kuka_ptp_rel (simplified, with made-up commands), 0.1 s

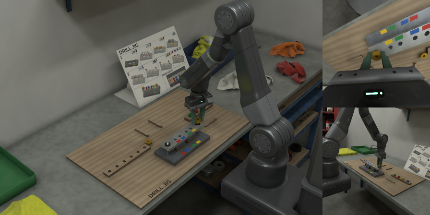R joints 3 35 107 0 39 -165, 447 -85 106, 0 0 -100, 30 95 0, 29. Torso joints 481. Base. Camera -458 1136 1163, 56 -62 -55, -74 -68 0

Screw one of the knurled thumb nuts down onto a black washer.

PTP_REL {A1 0.04, A2 0.05, A3 0.02, A4 0.06, A5 0.00, A6 8.84}
GRIP(0.0)
